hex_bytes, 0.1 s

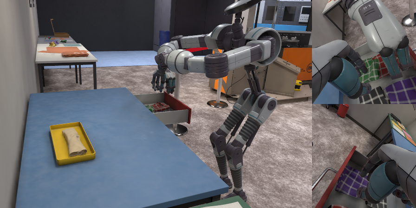R 119 544 1884, 0 100 -8, 36 -8 -93, 28, tips 21 34 153, 30 82 154, 6 82 154. L 42 514 1818, 2 100 -5, 51 -5 -86, 28, tips 21 -34 154, 30 -82 154, 6 -82 155. Base. Camera 1433, 1 33 94, 100 -4 0

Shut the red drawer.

800800800800800800C238008008008008008008008008007A788B78382C81E74BC37800800800800800800800800800800800800
